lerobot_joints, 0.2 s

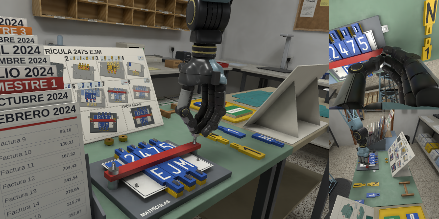R joints -33 39 -26 119 30 29 79, 606 100 106, -1 -4 -100, -7 -100 4, 0, tips 0 -11 176, 30 6 177, 0 10 179, -30 5 177. Torso joints 626. Base. Camera 97 511 335, 82 -49 -29, -49 -87 9
{"j1.pos": -33.2, "j2.pos": 39.1, "j3.pos": -26.3, "j4.pos": 119.4, "j5.pos": 29.9, "j6.pos": 28.9, "j7.pos": 79.1, "grip.pos": 0, "thumb_x.pos": 0.0, "thumb_y.pos": -11.1, "thumb_z.pos": 176.0, "index_x.pos": 30.3, "index_y.pos": 5.5, "index_z.pos": 177.4, "middle_x.pos": 0.0, "middle_y.pos": 9.5, "middle_z.pos": 178.9, "ring_x.pos": -30.3, "ring_y.pos": 5.4, "ring_z.pos": 177.3, "t1.pos": 625.6, "forward.pos": 0.0, "left.pos": 0.0, "turn_left.pos": 0.0}

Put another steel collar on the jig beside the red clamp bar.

{"j1.pos": -32.2, "j2.pos": 39.8, "j3.pos": -25.4, "j4.pos": 119.4, "j5.pos": 30.6, "j6.pos": 28.2, "j7.pos": 78.3, "grip.pos": 0, "thumb_x.pos": 0.0, "thumb_y.pos": -6.5, "thumb_z.pos": 174.0, "index_x.pos": 30.3, "index_y.pos": 6.0, "index_z.pos": 177.5, "middle_x.pos": 0.0, "middle_y.pos": 4.2, "middle_z.pos": 176.8, "ring_x.pos": -30.3, "ring_y.pos": 5.8, "ring_z.pos": 177.4, "t1.pos": 625.6, "forward.pos": 0.0, "left.pos": 0.0, "turn_left.pos": 0.0}
